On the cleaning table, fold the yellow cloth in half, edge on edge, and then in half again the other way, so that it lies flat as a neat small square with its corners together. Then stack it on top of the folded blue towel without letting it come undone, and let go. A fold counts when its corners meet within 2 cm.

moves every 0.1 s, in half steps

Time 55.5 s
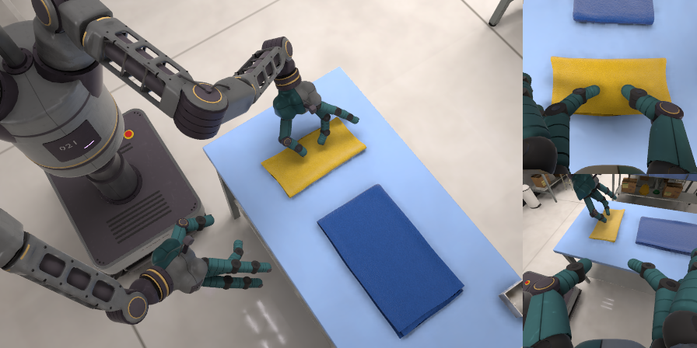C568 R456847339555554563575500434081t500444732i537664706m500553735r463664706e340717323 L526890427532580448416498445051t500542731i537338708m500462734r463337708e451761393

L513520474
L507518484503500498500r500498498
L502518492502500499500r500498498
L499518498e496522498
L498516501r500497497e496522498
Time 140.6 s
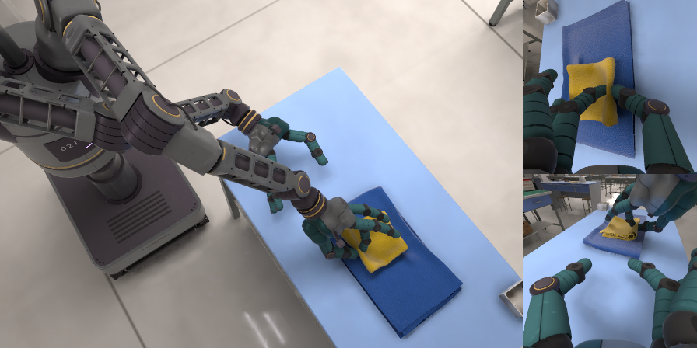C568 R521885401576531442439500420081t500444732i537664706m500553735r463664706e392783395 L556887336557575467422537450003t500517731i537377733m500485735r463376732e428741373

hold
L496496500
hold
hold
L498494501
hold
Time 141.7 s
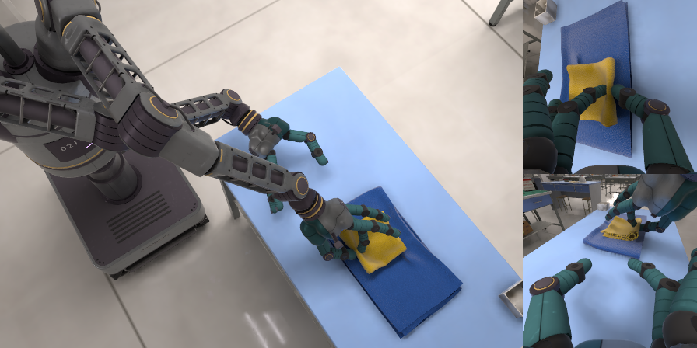C568 R521885401576531442440500420081t500444732i537664706m500553735r463664707e392783395 L554887335557575467422537450005t500518730i537363726m500484735r463362726e427741372

L483492491t500509501i500478487m500492499r500470480
L483490491t500506502i500480485m500496500r500481486
L481486490t500511501i500487489m500491499r500492493
L480482489t500506501m500494500
L480476489t500508500m500492500
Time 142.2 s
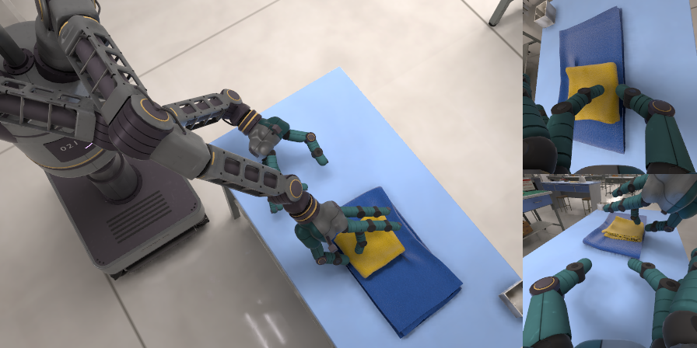C568 R521885401576531442439500420081t500444732i537664706m500553735r463664707e392783395 L550885333557575467422537450024t500528732i537338708m500475734r463337708e422739370

L482468492t500502500m500498500r500498498
L485452495t500506500m500494500
L493438504498500501500t500510500m500490500e515444522
L505436529497500506500t500515500m500485500
L515446558493500511500t500518500m500483500
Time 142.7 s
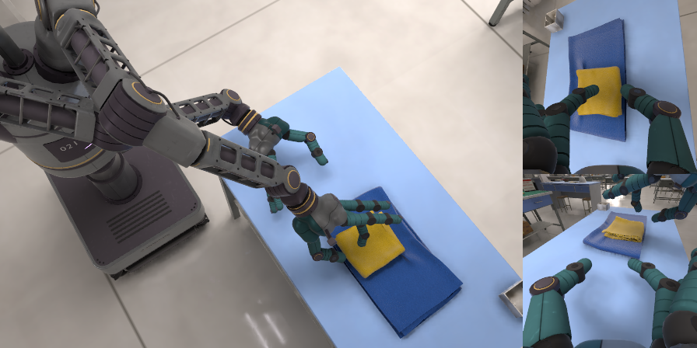C568 R521885401576531443440500420081t500444732i537664706m500553735r463664707e392783395 L548872334557575466422536449047t500539732i537336707m500463735r463338709e422726372

L527470584488502516500t500519500m500482500
R498496501 L531496595486502520500t500516500m500484500
L535508602485502522500m500490500
L533508598484502521500
R496494500 L533504598486502520500
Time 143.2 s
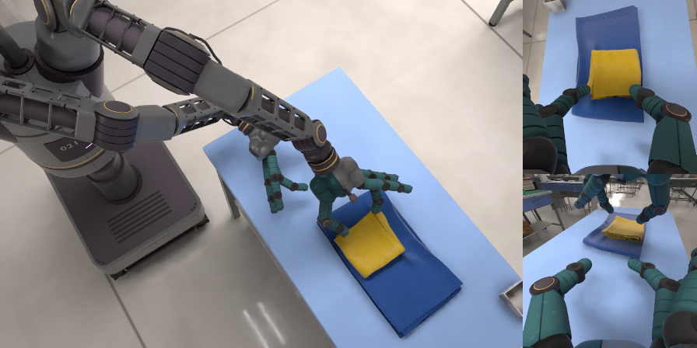C568 R521885401576531443440500420081t500444732i537664706m500553735r463664707e392783395 L558871359544578456417517446088t500559732i537336707m500443735r463338709e445717395

L529504596486502520500
R497496499 L526502586487500517500
L522504575489500513500
L517502555492500509500
L513500539495500507500
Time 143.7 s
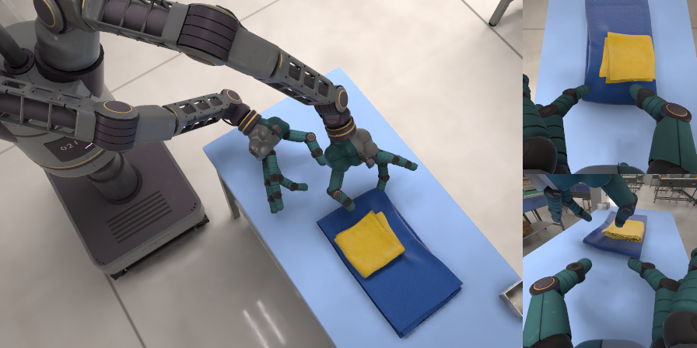C568 R521885401576531443440500420081t500444732i537664706m500553735r463664706e392783394 L564873377535579449416502446089t500560732i537336706m500443735r463338709e460720414

R496494500 L505496520
hold
hold
hold
L498496501
hold
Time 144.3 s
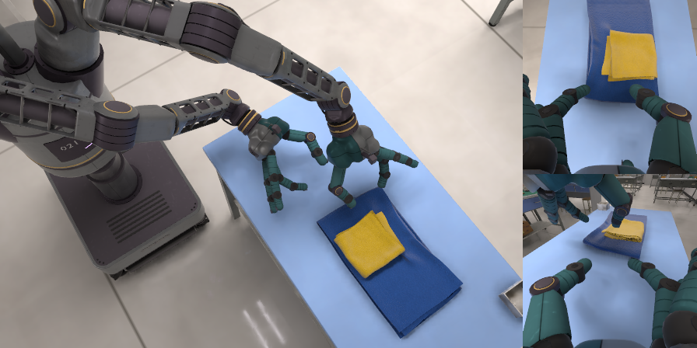C568 R521885401576531443440500420081t500444732i537664706m500553735r463664707e392783395 L565873380533579448416500446089t500560732i537336706m500443735r463338709e461721416

L499498494501500502500t500506500m500495500
L500498479501500506500t500511500m500489500
R498496501 L502498460500502512500t500515500m500486500
L506500441500502516500m500489500e499556470
L507502427502502520500e499570466
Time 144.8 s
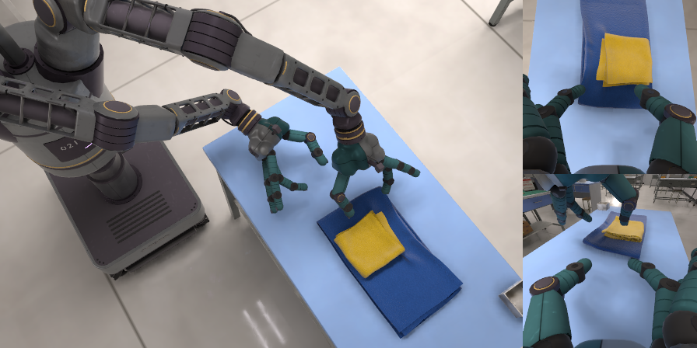C568 R521885401576531443440500420081t500444732i537664706m500553735r463664707e392783395 L566874373528581448416494446111t500571732i537336706m500431735r463338709e461727413

L508504413503502521500e503584473
R497494499 L507506420502500520500e506590483
L505512437502500515500
L504516454498500508500
R497496502 L501520469497500502500
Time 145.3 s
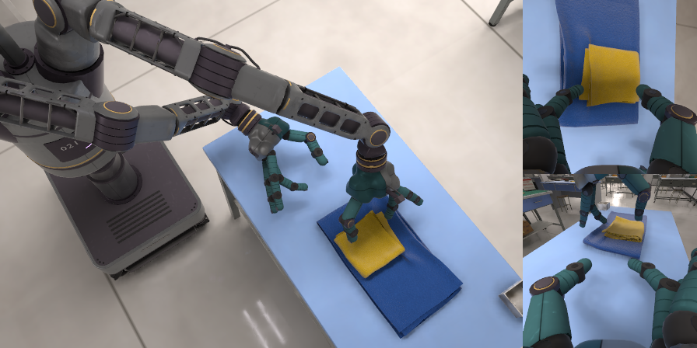C568 R521885401576531443440500420081t500444732i537664706m500553735r463664707e392783394 L567878353509587451418479447119t500575732i537336706m500427735r463338709e462747409

L501524481496500500500
L501526490
L501526495
L500524496
R497496499 L499516498
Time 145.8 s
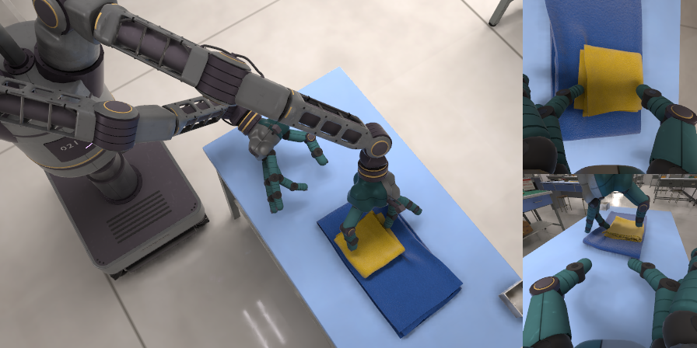C568 R521885401576531443440500420081t500444732i537664706m500553735r463664706e392783395 L568886349508586450418477448119t500575732i537336706m500427735r463338709e464758411

L497506499
hold
hold
L492494507
L487494514
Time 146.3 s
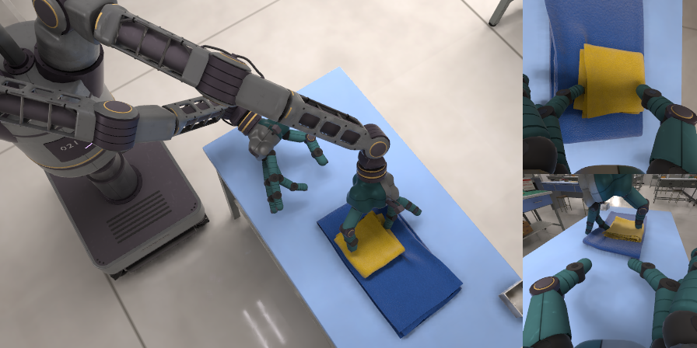C568 R521885401576531443440500420081t500444732i537664706m500553735r463664706e392783395 L568888350509586450418477447119t500575732i537336706m500428735r463338709e464758411

L484494521
L484494521
L486494520m500499500
L484496521
L484496521
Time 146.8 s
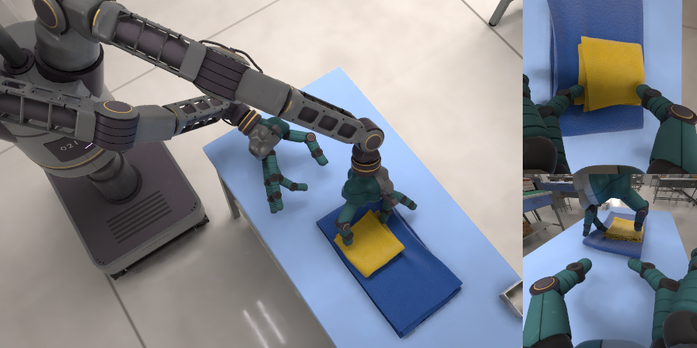C568 R521885401576531442440500420081t500444732i537664706m500553735r463664706e392783395 L565888354509586449418478447119t500575732i537336706m500427735r463338709e463751410

L485490518e498504497
L488480516e499500498
L493472511
L499464510
R497496502 L501464511
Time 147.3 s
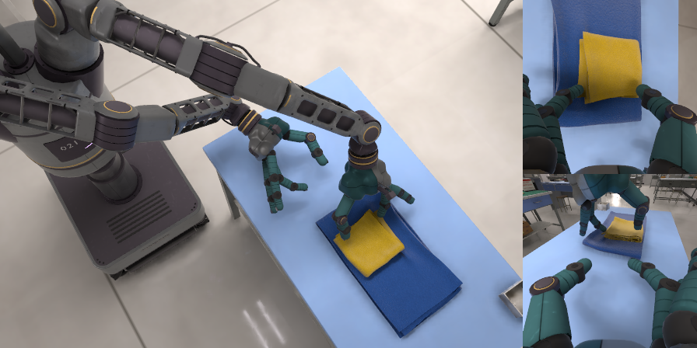C568 R521885401576531442440500420081t500444732i537664706m500553735r463664707e392783395 L563883358510586449418478447120t500575732i537336706m500427735r463338709e463745410

L508468518
L514472524
L519478529
L517484525
L508490514
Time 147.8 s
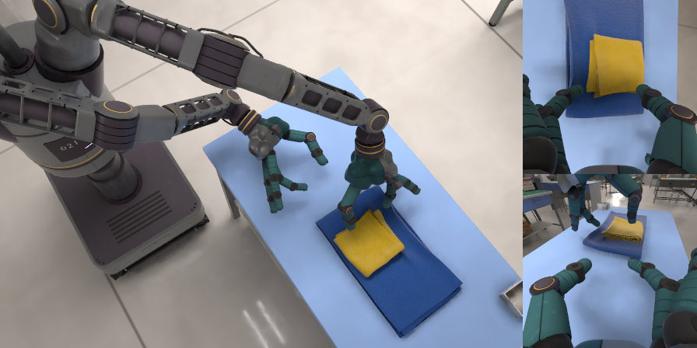C568 R521885401576531443440500420081t500444732i537664706m500553735r463664706e392783395 L567878364509586450418477447120t500575732i537336706m500427735r463338709e465743413

hold
hold
hold
L499506498
L500518496
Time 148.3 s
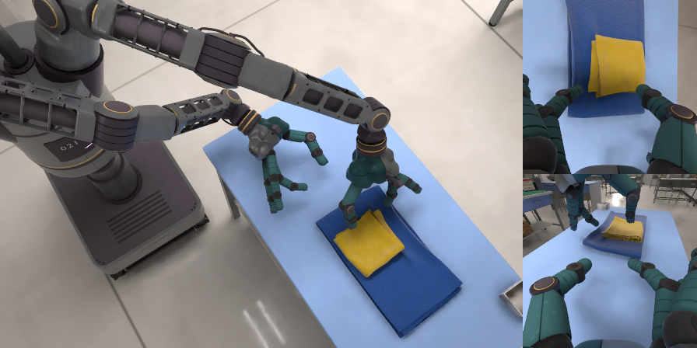C568 R521885401576531443440500420081t500444732i537664706m500553735r463664706e392783395 L568878364509586450418477447120t500575732i537336706m500427735r463338709e465744414

L501526495
L502524492
L498522492
L492516491e500536496
L484508493
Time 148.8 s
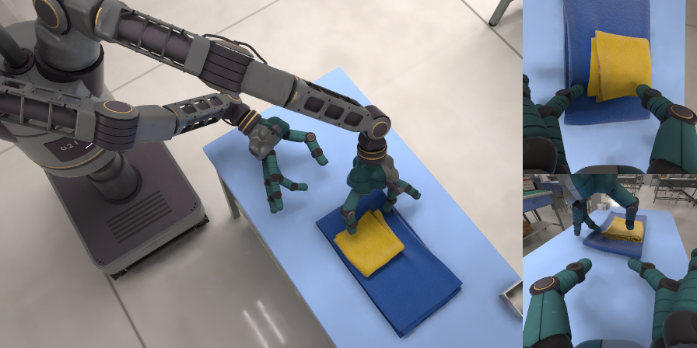C568 R521885401576531443440500420081t500444732i537664706m500553735r463664707e392783395 L569886362508586450418477448120t500575732i537336706m500427735r463338709e466752414

L479502491
L482494497
L482494497
L482496497
L483496498
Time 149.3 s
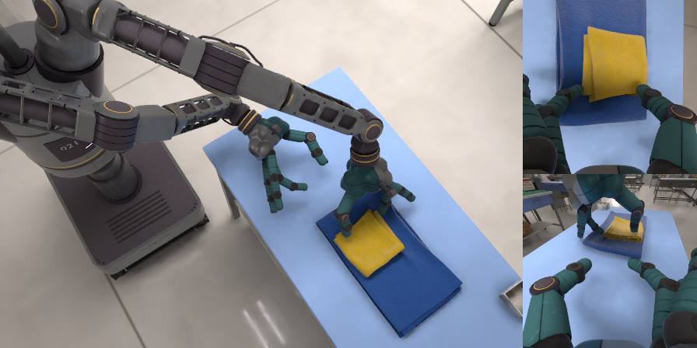C568 R521885401576531442440500420081t500444732i537664706m500553735r463664706e392783395 L564887360509586449418478447120t500575732i537336706m500427735r463338709e464748411

L481494499
L483492498
L483494498
L483496498
hold
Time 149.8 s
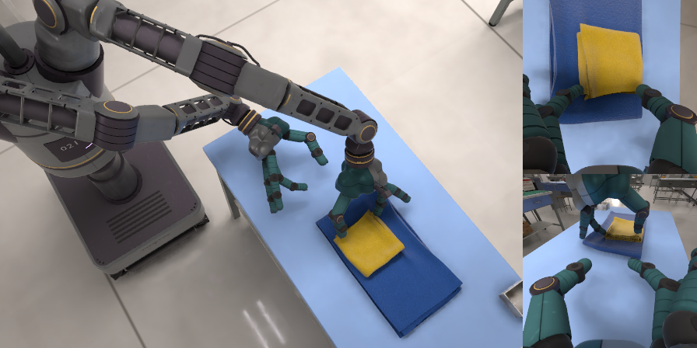C568 R521885401576531442440500420081t500444732i537664706m500553735r463664706e392783395 L561887360509586449418478447120t500575732i537336706m500427735r463338709e462744410

hold
Lm500501500
hold
hold
hold
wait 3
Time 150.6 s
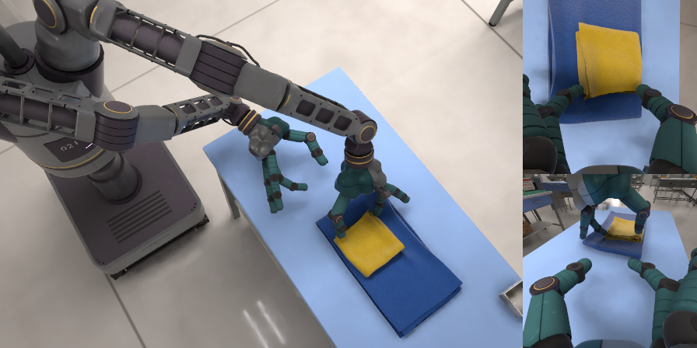C568 R521885401576531443440500420081t500444732i537664706m500553735r463664706e392783395 L560887360509586450418477447120t500575732i537336706m500427735r463338709e462745409

L504490507
L511486512
L516482516
L516482516
L517476513
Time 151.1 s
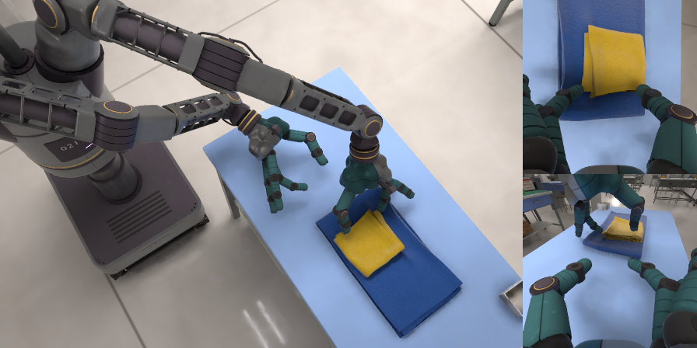C568 R521885401576531443440500420081t500444732i537664706m500553735r463664706e392783395 L564884363509586450418477447119t500575732i537336706m500427735r463338709e464745412

L515472514
L513470515
L512472514
L507482508
hold
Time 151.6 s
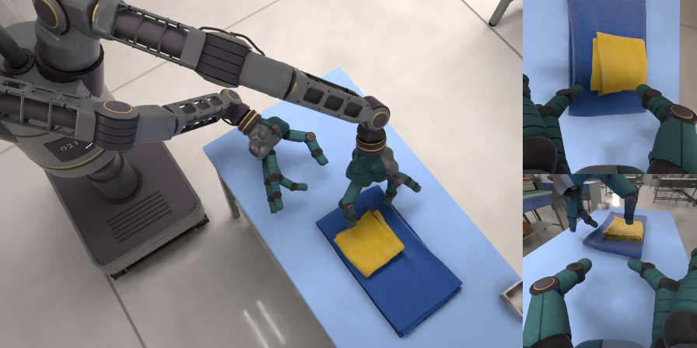C568 R521885401576531443440500420081t500444732i537664706m500553735r463664706e392783395 L568879366509586450418477447119t500575732i537336706m500427735r463338709e465744415

hold
hold
L489492493501500495500t500498500m500503500r500498498
L478490485505500488500t500492500m500508500e480480465
L467488475507500484500t500489500m500512500e465464451
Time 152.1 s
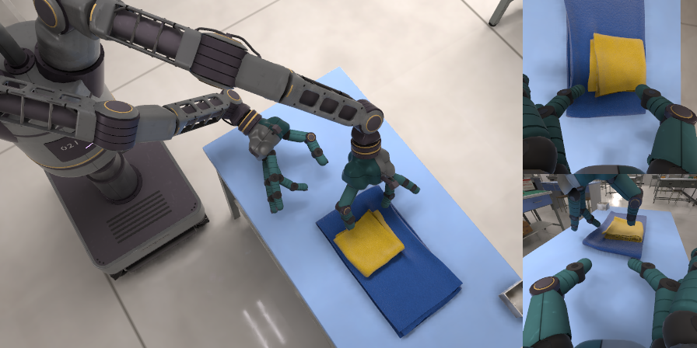C568 R521885401576531442439500420081t500444732i537664706m500553735r463664707e392783395 L565879364513586451417483447111t500571732i537336706m500432735r463339710e463740411

L464488472510500481500t500489500m500512500r500497497e462458450
L463490471511500480500t500498500m500504500e458458450
L461490472510500481500t500489499i500505505m500517498r500500499e457464453
L462490473510500481500t500496500i500499500m500502500r500496496e460468458
L462492473510500481500t500491499i500502502m500511499r500497497
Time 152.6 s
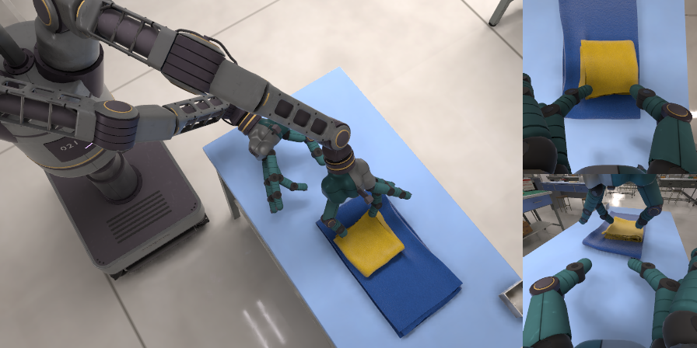C568 R521885401576531442439500420081t500444732i537664706m500553735r463664706e392783395 L557877356530585457416503446085t500560732i537337708m500447734r463343713e452725400

L463490471510500481500t500501500i500498498m500494501r500493494
L461492472511500482500t500501500
L461492472510500481500r500494494e453492453
L461496472510500481500r500497497
L469512478508500486500r500497497
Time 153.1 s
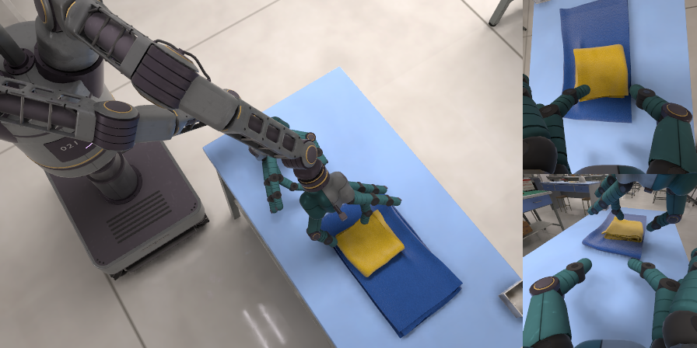C568 R521885401576531442439500420081t500444732i537664706m500553735r463664706e392784395 L548877349545582464418522448089t500560732i537336707m500442735r463340711e439719388

L482526485506500490500r500494494
R498496501 L496536498
L504534502r500495495
L513518511r500496496
L517502513499500498500
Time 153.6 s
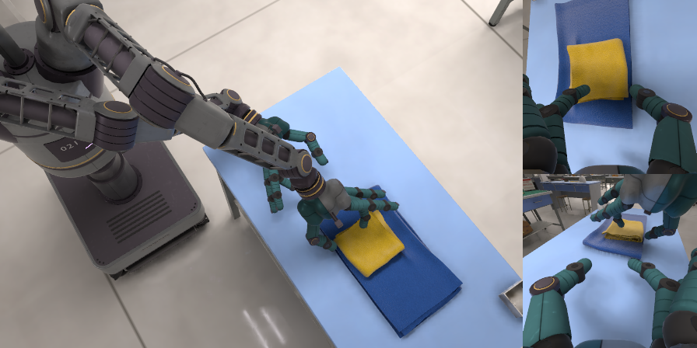C568 R521885401576531443440500420081t500444732i537664706m500553735r463664706e392783395 L549885349547581466419526448089t500560732i537336707m500442735r463340710e436728382

L519494517r500496496
L518492515r500496496
L521492516r500496496
L521494516r500496496
R497496499 L520498514r500496496
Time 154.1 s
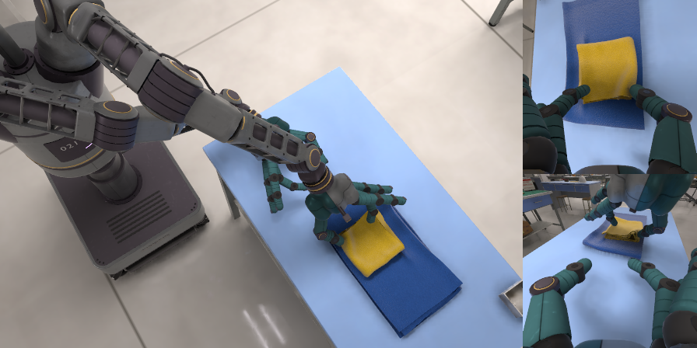C568 R521885401576531443440500420081t500444732i537664706m500553735r463664707e392783395 L555884353548581466419526448089t500560732i537336707m500442735r463342713e440729385

R497496499 L520500514r500496496
L519500517r500496496
L519498517r500496496
L519498517r500492492
L518498515
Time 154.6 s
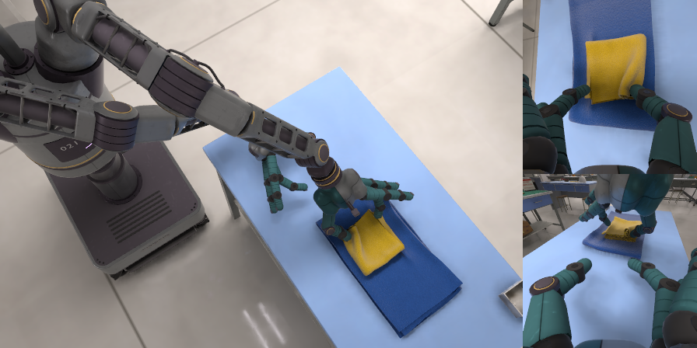C568 R521885401576531443440500420081t500444732i537664706m500553735r463664706e392783395 L561885357547581466419526448090t500560732i537336707m500442735r463345714e445731390

L519498517
L520496519
L520496519r500492493
L519496517
L520496519r500496496
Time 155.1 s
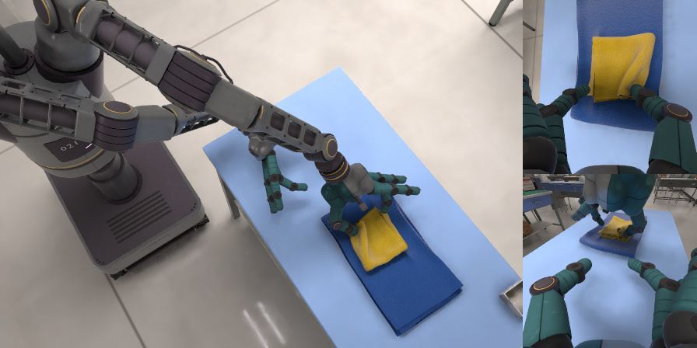C568 R521885401576531443440500420081t500444732i537664706m500553735r463664706e392783395 L567886361547581466419526448090t500561732i537336707m500442735r463340711e449733394

L519494517r500494494
L517494518
L518494520r500494494
L519494517r500494494
L519494517r500494494
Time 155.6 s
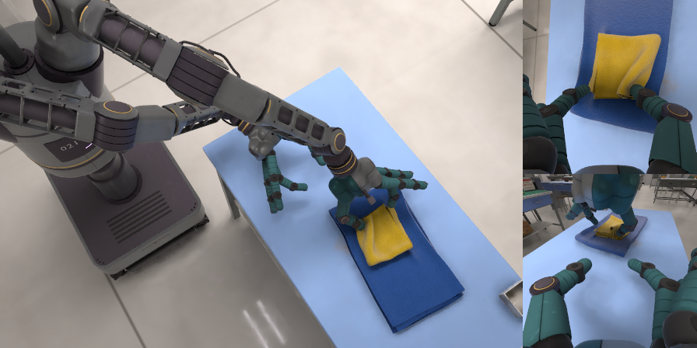C568 R521885401576531443440500420081t500444732i537664706m500553735r463664706e392783395 L572886365547581466419526448090t500561732i537336707m500442735r463342712e453735398

L517492518r500493494
L516486516
L511478512
L507472508
L500470504498498501500
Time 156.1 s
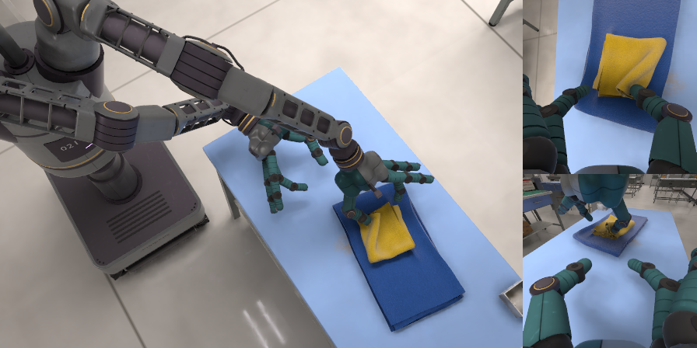C568 R521885401576531443440500420081t500444732i537664706m500553735r463664706e392783395 L577882369548581466419526448090t500561732i537336707m500442735r463336707e455733401

L497470502498500504500
L493476500496500509500
L490480499494500513500
L486486499493500516500
L483488498494500517500
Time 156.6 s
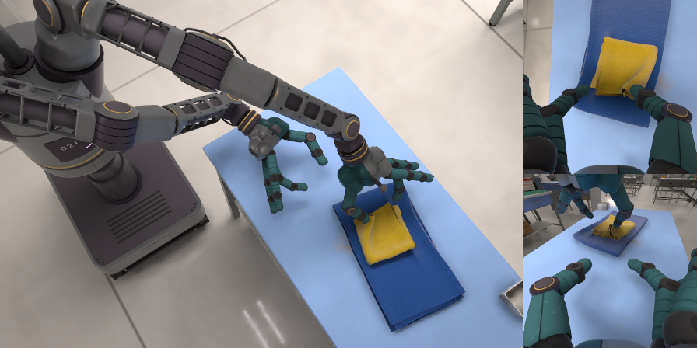C568 R521885401576531443440500420081t500444732i537664706m500553735r463664707e392783395 L575877368539584462417514446090t500561732i537336707m500442735r463335706e456730404

L482488497494500517500
L482490497493500516500
L485492497492500514500
L489492497493502511500
L493492500497502506500
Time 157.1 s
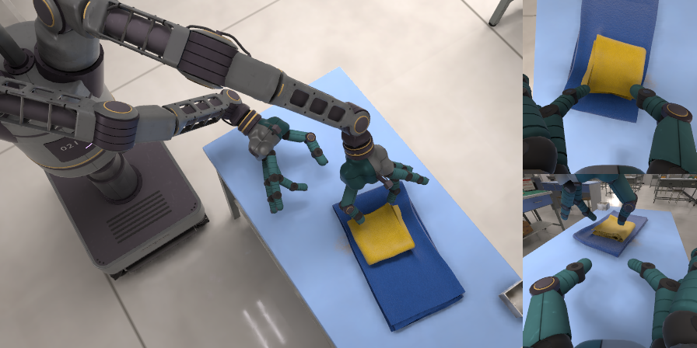C568 R521885401576531443440500420081t500444732i537664706m500553735r463664706e392783394 L571876367528586457416500446090t500561732i537336707m500442735r463335706e459731407

hold
hold
hold
L501496502500492500500
L505498504500484500500m500501500
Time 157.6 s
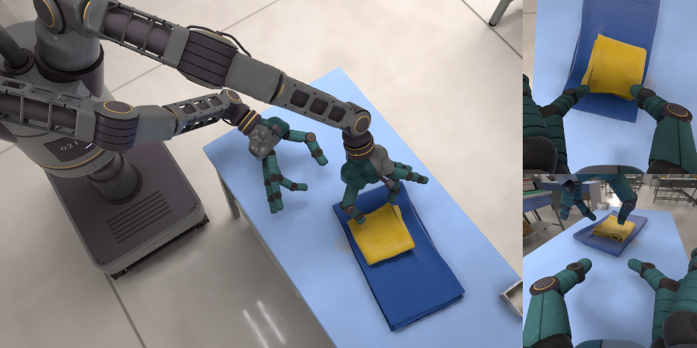C568 R521885401576531443440500420081t500444732i537664706m500553735r463664706e392783394 L572876367529586458418500443090t500561732i537336707m500442735r463335706e458732407

L508500502499476498500t500496499i500502502m500506499r500502501
L511500503501470497500t500498500i500499500m500502500r500501500
L511500503502468499500t500496500i500501501m500506500
L512500505502466499500t500490499i500506505m500514498r500507506
L515500505501466497500t500499500i500501500m500501500r500499499e479526464
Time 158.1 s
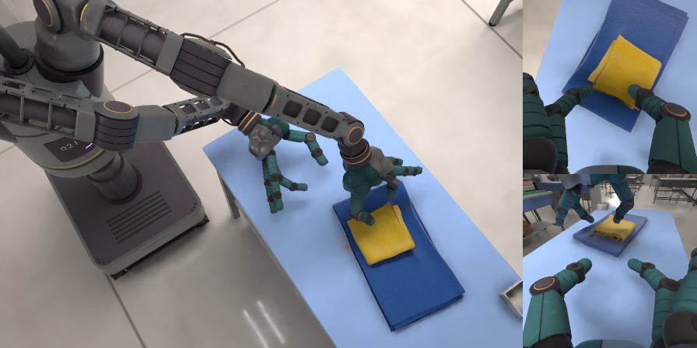C568 R521885401576531442440500420081t500444732i537664706m500553735r463664707e392783395 L576878369539586468438499422072t500554731i537343713m500453733r463340710e455732401

L515500505501466497500t500493499i500499499m500508499r500503503
L513502502503466498500t500500501i500496496m500495501r500495496
L514502504503464498500t500498501i500492493m500499501
L514500501502466496500i500494494
L515500505502466496500t500498500i500492493m500501500
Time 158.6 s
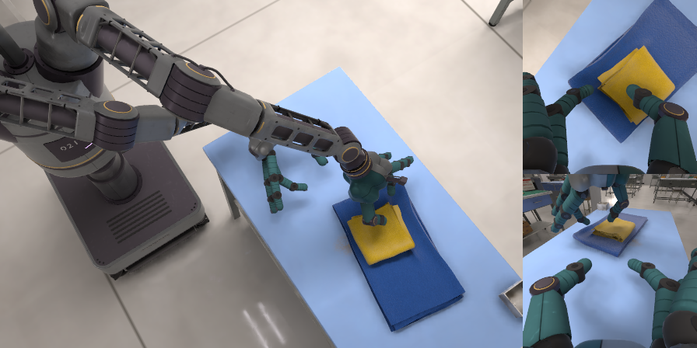C568 R521885401576531442440500420081t500444732i537664706m500553735r463664706e392783395 L580879370547586481463499407073t500552732i537342712m500451735r463336707e448739391

L514500504502466496500t500498499m500504499r500501501
L515500503502466496500t500493499i500498498m500511498r500507506
L516500500502466496500t500499500i500496496m500502500r500501500
L516500504502466496500t500492499i500499499m500510498r500504504
L515502503501466495500t500499500i500494494m500498501r500496496
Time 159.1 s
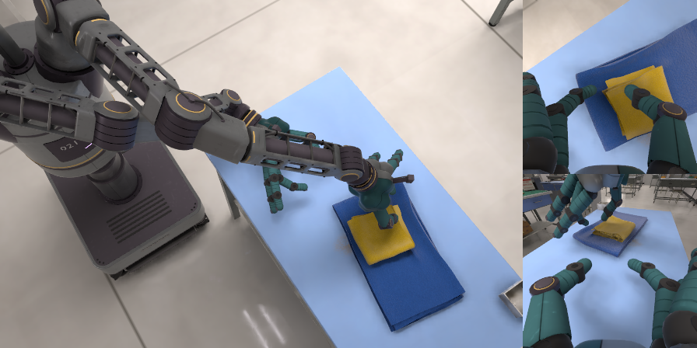C568 R521885401576531443440500420081t500444732i537664706m500553735r463664707e392783395 L586881371550587499499499400058t500546731i537342712m500460733r463338709e441755383

L515500503501466495500t500497500i500495495m500504500r500499499
L515502503502468496500t500491499i500499499m500513498r500503502
L515502503502470496500t500497501i500493494m500501501r500494495
L513502502500476496500t500496500i500494495m500505500r500494495
L508500502500484496500t500502501i500494494m500493502
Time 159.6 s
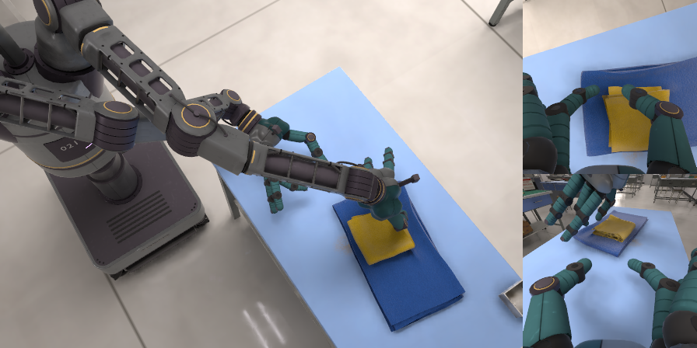C568 R521885401576531443440500420081t500444732i537664706m500553735r463664706e392783395 L590882372549586514527500404048t500541731i537338709m500465734r463339710e443772386

L502498503499492498500i500497497r500495495
L498496504499498498500i500496497r500497497
Li500496496
Li500494495r500495495
Lr500495495
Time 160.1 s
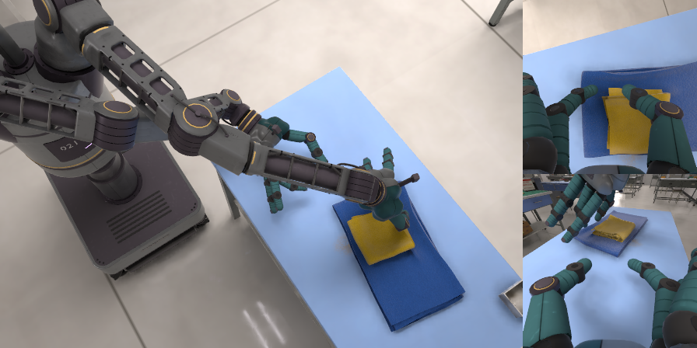C568 R521885401576531443440500420081t500444732i537664706m500553735r463664706e392783395 L590883372549586515529500404054t500543732i537339710m500460734r463339710e444774387

Li500494495
L498500497502502499500t500498500i500498498m500503500r500497497
L501510490503504498500t500496499i500503502m500507498r500500499
L502518487504504500500t500498500i500501500m500502500r500496497
L501522490503504498500t500501500i500499499m500498500r500494494
